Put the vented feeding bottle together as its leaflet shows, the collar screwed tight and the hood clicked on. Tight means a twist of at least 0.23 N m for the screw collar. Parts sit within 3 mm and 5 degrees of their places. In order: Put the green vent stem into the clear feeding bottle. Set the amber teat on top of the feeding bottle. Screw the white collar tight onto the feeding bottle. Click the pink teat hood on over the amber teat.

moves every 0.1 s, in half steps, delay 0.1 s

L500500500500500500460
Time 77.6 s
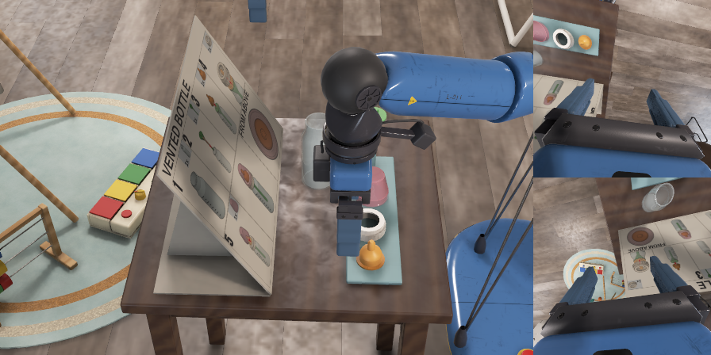C542 R491678556500600500492500400094e569631572 L520690435500600500492500400094e592651464

R504508497496504499500 L503502508500502500460
R509522491488508498500 L505504523500506500460
R520548485474518499500 L510510550500510500500
R531572476460530497500 L516516577500516500460
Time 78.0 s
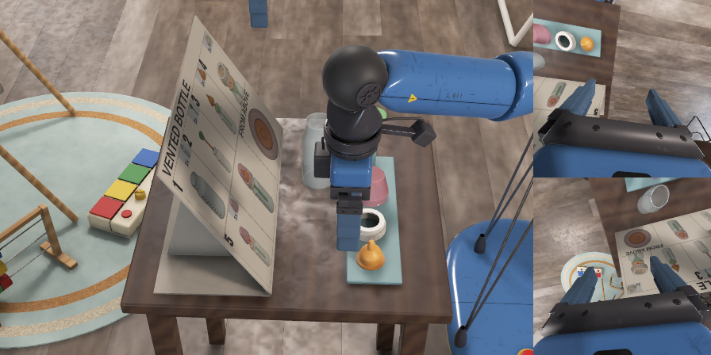C542 R493683553501599490485490402094e571634574 L521692440500600500488500401076e594653466

R538584469450540493500 L520518591500520500466
R545584464443550490500 L521520598500522500500
R547574462439556486500 L521522598500522500500
R547560464440560482500 L521522598502522500500
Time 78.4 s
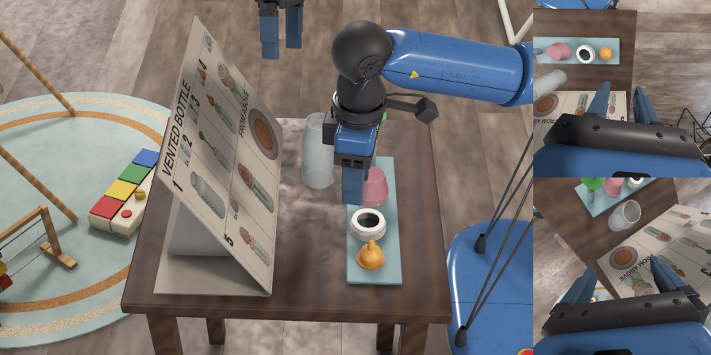C542 R503701546497587451450456425094e584644581 L525696462500600499472499404042e603656474

R542546471442564480500 L519522597502522500500
R539538479445564477500 L519522597502522500500
R538530489445564475500 L519522597502522500500
R534526498447566473500 L521522598500522500500
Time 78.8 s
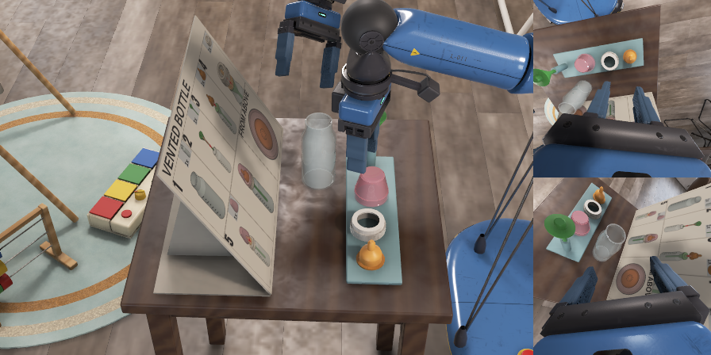C542 R511710541478561424417447481094e601653585 L530701484500600500456500410042e609657478

R535524507450564469500 L521520598500522500500
R536524515450564467500 L521522598502522498500
R537528523452564465500 L519522597502520498500
R540530530454560466500 L517522597502522500500
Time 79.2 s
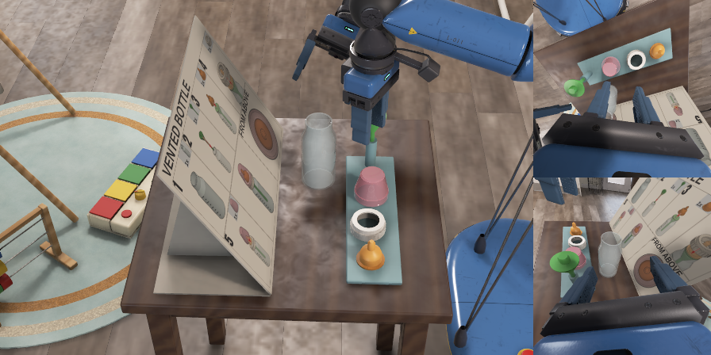C542 R519716544452540422412474541094e620658585 L535706506500600499441500419042e610657482

R537526527463548471500 L520522595502522500500
R528520520475534478500 L520520593502520500500
R515512512487520488500 L514516577502516500500
L507510553502512500500
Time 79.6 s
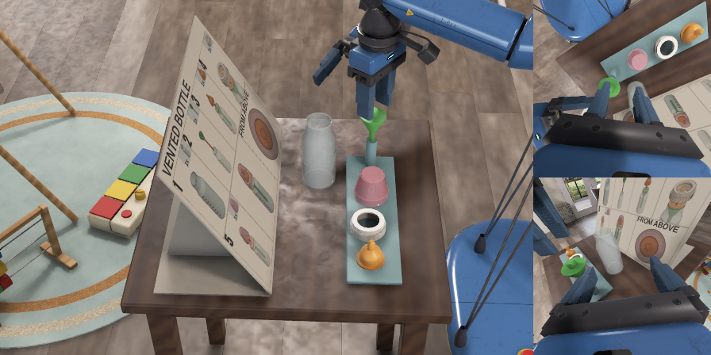C542 R526721549437535430426500567094e630658585 L539711525500600500430500429042e608657486

L504506529
hold
hold
hold
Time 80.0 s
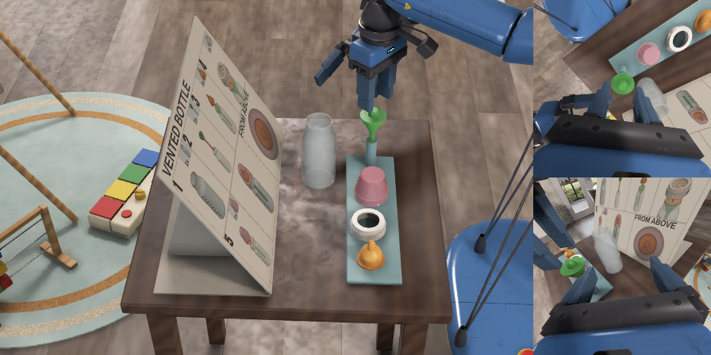C542 R525721549437535431426500567094e631658585 L540712529500600500428500431042e608656487

L500502500500502500500
R500500500498500500500 L498514500
R500500500 L498526502500500500460
L498530500500500500460
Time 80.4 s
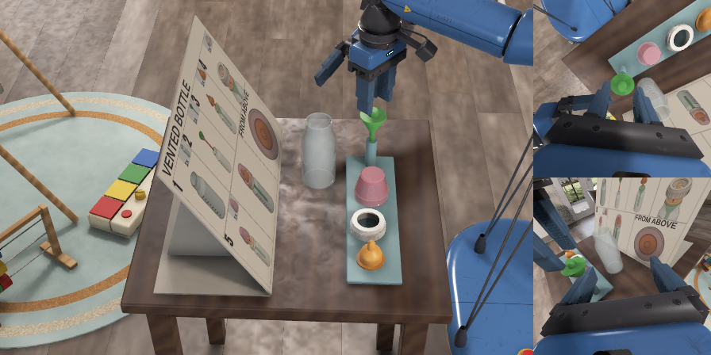C542 R526721549437534430426500567094e630658585 L539715529500600500427500431042e607656487

L500526500500500500460
L500514500
L502504500500500500467
hold
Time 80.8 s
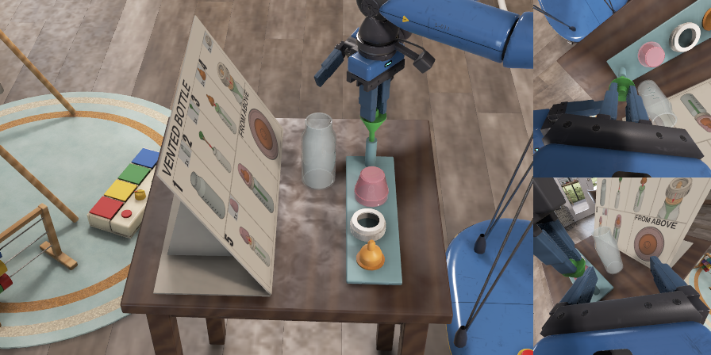C542 R526721549437534430426500567094e630658585 L539719529500600500427500431017e607656488

hold
hold
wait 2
L500484500
L500466500
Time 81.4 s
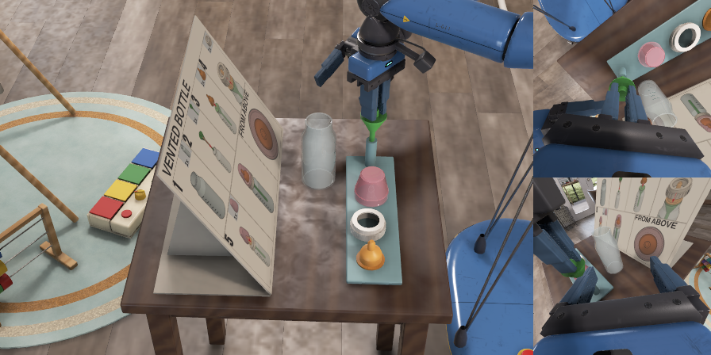C542 R526721549437534430426500567094e630658585 L539717529500600500427500431016e607656487

L500440500
L500418500500496500500
L500414500500480500500
R500500498 L494418497500464500500
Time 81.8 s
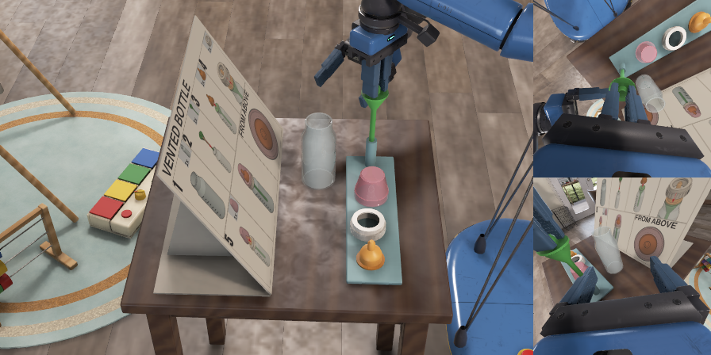C542 R526721549437534430426500567094e630658585 L539699529499600501435500424016e607656488

R497502490 L471424488502450502500
R495506479 L450432479503442504500
R491512460 L447444477505438507500
R487518442 L451458477507440507500
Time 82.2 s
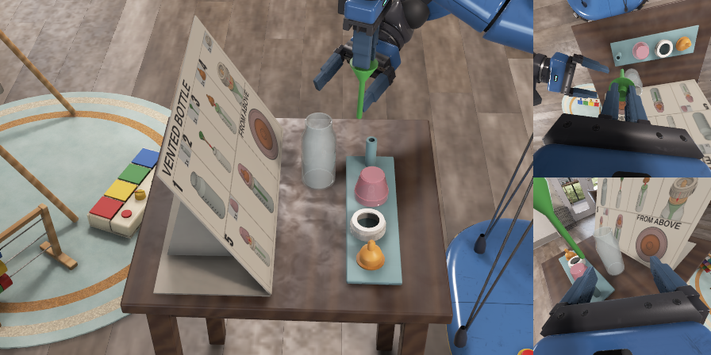C542 R524723542437534430426500567094e628658585 L529685525495600503475501403016e600654490

R485520433 L442474478504442503500
R486520438 L434488483501446496500
R490516454 L445496489499460494500
R495510473 L463500493499474496500
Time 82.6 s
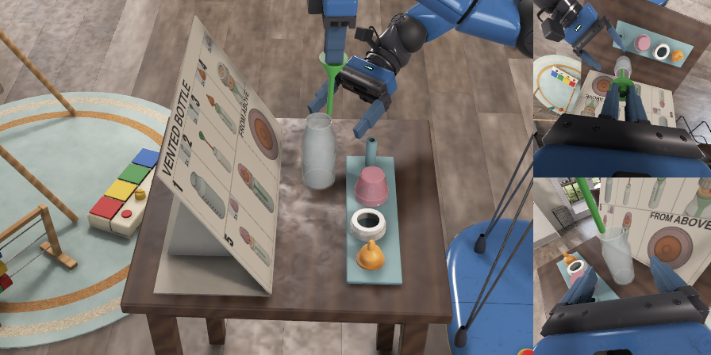C542 R521727530437534430426500567094e621658582 L518683522496600502508502400016e590650492

R500504488 L482500498
hold
L504498501500500500500
hold
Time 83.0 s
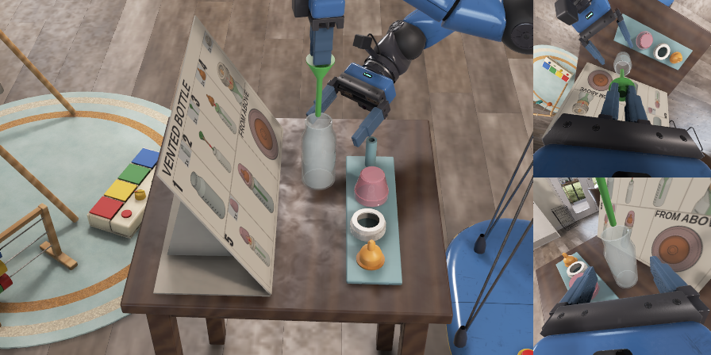C542 R521727529437534430426500567094e620657582 L516683521497600501513502401016e587649492

L500502500
L498516500
L496534501498500498500
L498562502499500496500
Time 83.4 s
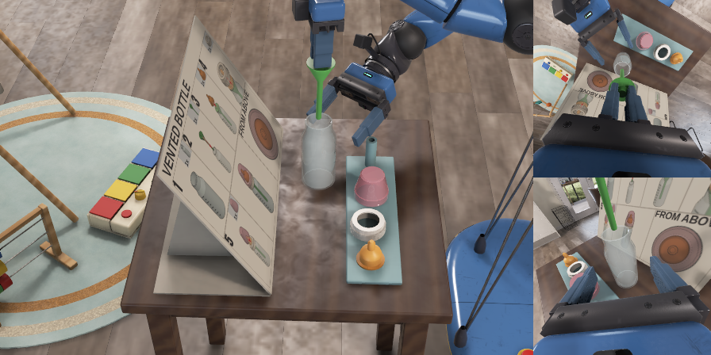C542 R521727529437534430426500567094e620658582 L515688522499600501514501401016e588649492

L498584502499500496500
L500590500
L500582500
L502566500
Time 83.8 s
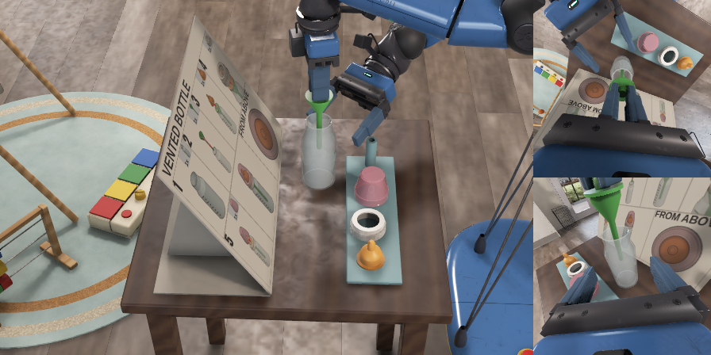C542 R521727529437534430426500567094e620658582 L515706522501600500514500401016e588650492

L502548500
L500532500
L500520500500500500522
L500510500
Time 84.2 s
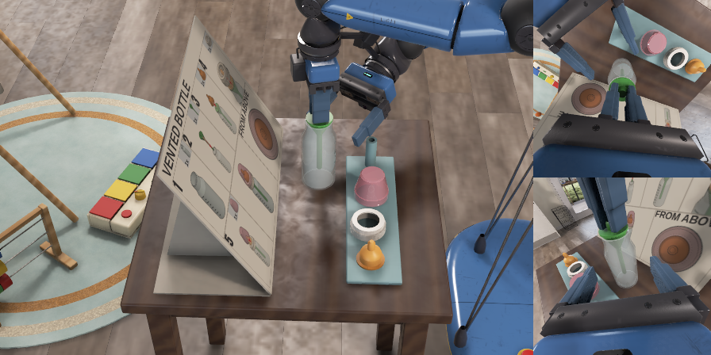C542 R521727529437534430426500567094e620657582 L515714522500600500514500401016e588650492

L500504500
hold
hold
hold
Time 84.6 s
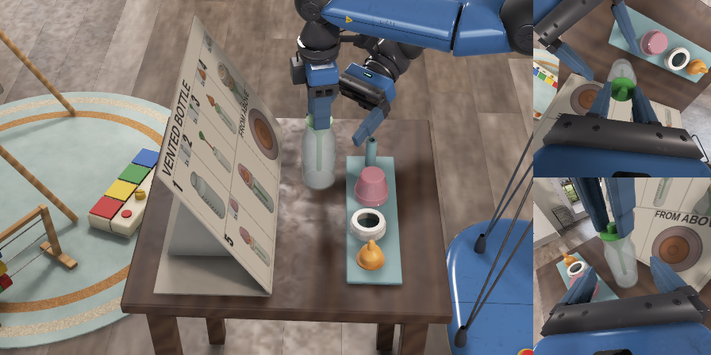C542 R521727529437534430426500567094e620657582 L515714522500600500514500401038e588650492

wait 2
L503484496500498500500
L506472487500494500500
L516476458500478502500
L526488427500464500500
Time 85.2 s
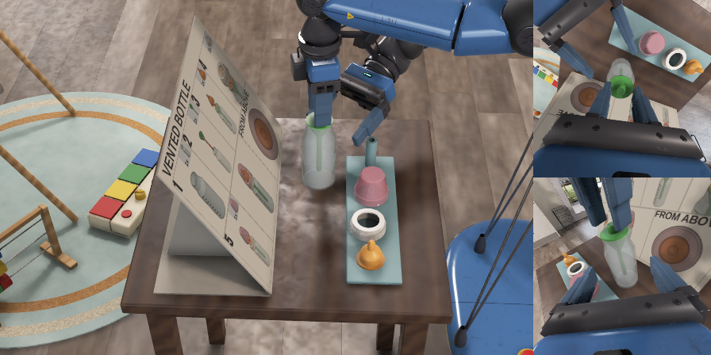C542 R521727529437534430426501567094e620657582 L516710517500600500521500402038e592651489

L532512411500456500500
L534532410500452500500
L534546414500450500500
L531552415498452500500
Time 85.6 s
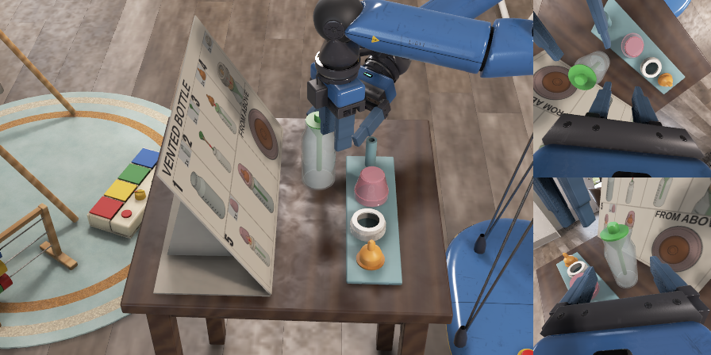C542 R521727529437534430426500567094e620657582 L524716497500600501555501416038e602656482

L531552417498454500500
L531552417500452500500
L529552419500452500500
L528548425498458500500
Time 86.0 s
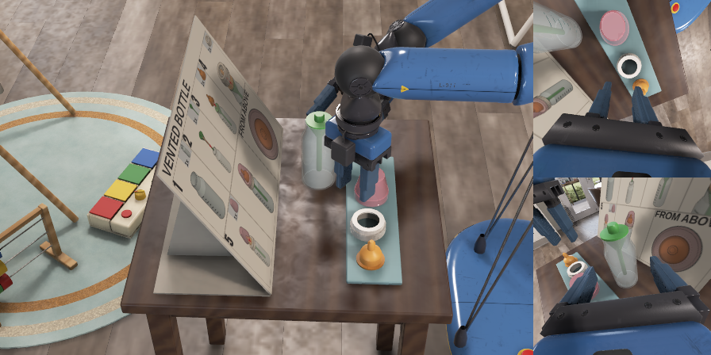C542 R521727529437534430426500567094e620657582 L529727481500600501579500438038e609657477

L521534444498468500500
L513522465500480500500
L506510483500490500500
hold
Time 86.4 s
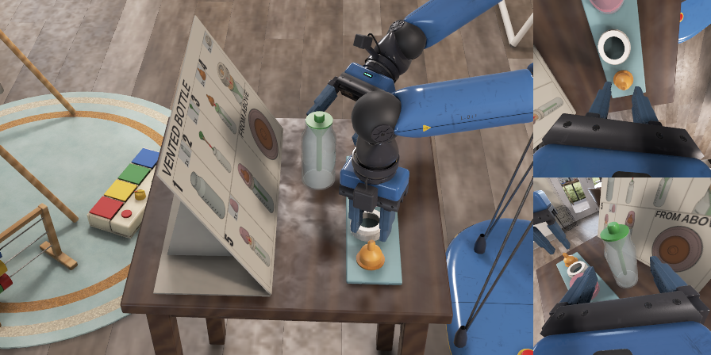C542 R521727529437534430426500567094e620657582 L534734470501600501590500457038e611658476

hold
hold
R491502489 L500516500
R485508478 L500532500498500502462
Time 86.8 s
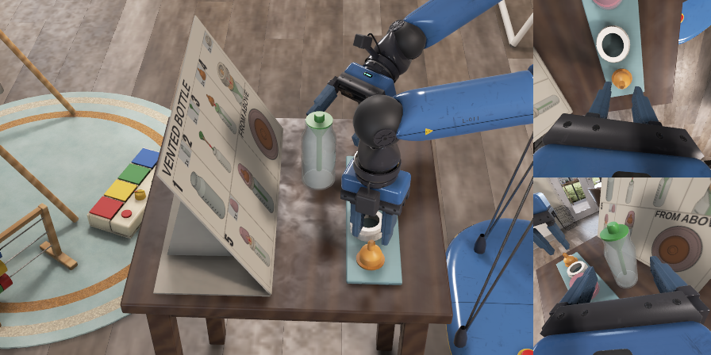C542 R521727529437534430426500567094e618657582 L533734470500600501590500457038e611657476

R476514471 L500534500
R472516468500500500460 L498528500
R474512470500500500460 L500516500
R481510479502500500460
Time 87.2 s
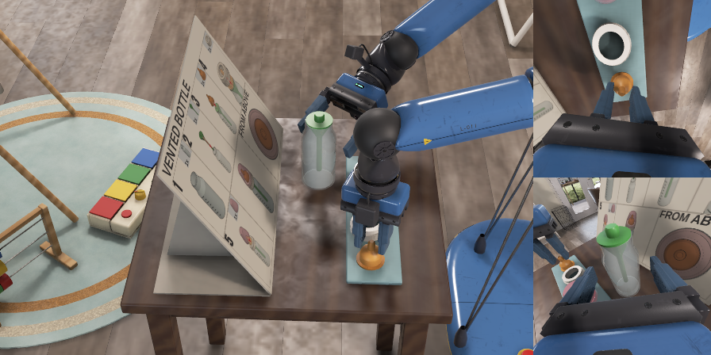C542 R515730522437534430426500567094e607654577 L533741470500600500590500457016e609657476

R489506489
R498502498500500500460
R500498500500500500460
R500498500500500500490
